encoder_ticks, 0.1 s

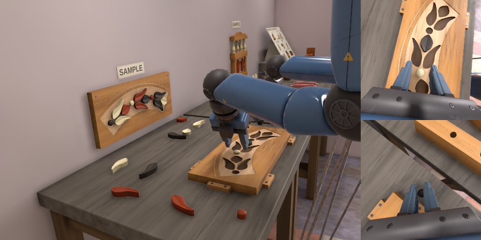R joints 12 -23 115 -14 -69 -148, 363 -327 38, 34 -30 -89, -66 -75 0, 17. L joints -27 -10 106 28 -80 117, 342 -36 51, 1 -53 -85, -100 -2 0, 40. Torso joints 746. Base. Camera 68 689 366, 51 -81 -30, -85 -52 -7
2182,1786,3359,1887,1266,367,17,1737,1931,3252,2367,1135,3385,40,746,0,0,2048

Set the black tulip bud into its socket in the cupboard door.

2128,1763,3418,1889,1230,361,0,1761,1916,3303,2324,1091,3432,40,746,0,0,2048
